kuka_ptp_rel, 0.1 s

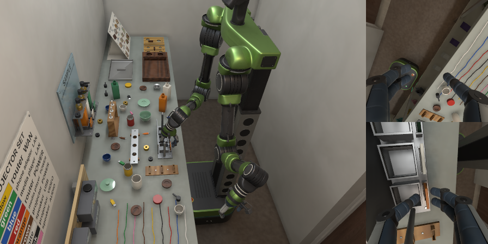R joints -58 2 105 -28 -87 -125, 331 111 53, -12 1 -99, -99 1 12, 20, tips 0 -22 146, 12 15 147, -12 15 147. L joints 93 14 118 40 -110 133, 122 656 219, 1 0 -100, 91 42 0, 64, tips 0 41 145, 12 -40 147, -12 -40 147. Torso joints 705. Base. Camera 465 1187 1288, -13 -71 -69, -99 12 7

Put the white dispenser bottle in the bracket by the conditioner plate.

R: PTP_REL {A1 0.13, A2 0.10, A3 1.87, A4 -0.31, A5 -2.16, A6 -0.22}
R: GRIP(16.7)
R: SET_thumb({thumb_x 0.0, thumb_y 2.1, thumb_z -0.6})
L: PTP_REL {A1 -1.39, A2 -1.91, A3 2.50, A4 1.64, A5 -0.18, A6 0.50}
L: GRIP(69.3)
